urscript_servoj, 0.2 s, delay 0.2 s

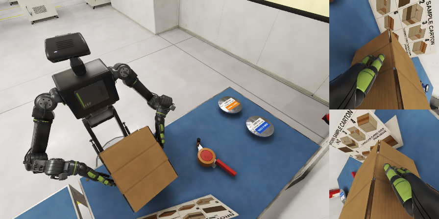R joints 33 37 -19 111 79 -73 109, 488 -93 1083, 1 100 -7, 61 -6 -79, 31, tips 56 104 74, 27 144 97, 4 156 97, -18 146 96, -39 122 87. L joints 23 25 1 117 71 -88 107, 472 126 1082, 10 -99 -5, -59 -10 80, 31, tips 56 -104 74, 27 -144 94, 4 -156 99, -17 -144 98, -40 -122 87. Torso joints 462. Base. Camera 931 -65 1851, -55 37 -75, 58 81 -3
servoj([0.5707, 0.6499, -0.3243, 1.9454, 1.3859, -1.2654, 1.8943]) # right
rq_move(173) # right
set_thumb([0.056, 0.104, 0.074]) # right
set_index([0.027, 0.144, 0.097]) # right
set_middle([0.004, 0.156, 0.097]) # right
set_ring([-0.018, 0.146, 0.096]) # right
set_little([-0.039, 0.122, 0.087]) # right
servoj([0.4052, 0.4381, 0.0154, 2.0470, 1.2331, -1.5386, 1.8754]) # left
rq_move(174) # left
set_thumb([0.056, -0.104, 0.074]) # left
set_index([0.027, -0.144, 0.094]) # left
set_middle([0.004, -0.156, 0.099]) # left
set_ring([-0.017, -0.144, 0.098]) # left
set_little([-0.040, -0.122, 0.087]) # left
set_torso([0.462])
set_base([0.000, 0.000, 0.0000])

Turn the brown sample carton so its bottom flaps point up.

servoj([0.8206, 0.5869, -0.4107, 1.6790, 1.5294, -1.5083, 2.0924]) # right
rq_move(176) # right
set_index([0.028, 0.146, 0.091]) # right
set_middle([0.004, 0.152, 0.103]) # right
set_ring([-0.018, 0.144, 0.099]) # right
set_little([-0.040, 0.123, 0.085]) # right
servoj([0.6912, 0.4299, -0.1201, 1.7434, 1.3693, -1.7254, 2.0931]) # left
rq_move(216) # left
set_index([0.026, -0.142, 0.098]) # left
set_middle([0.005, -0.146, 0.109]) # left
set_ring([-0.017, -0.143, 0.100]) # left
set_little([-0.040, -0.123, 0.085]) # left
set_base([0.000, 0.000, 0.0005])
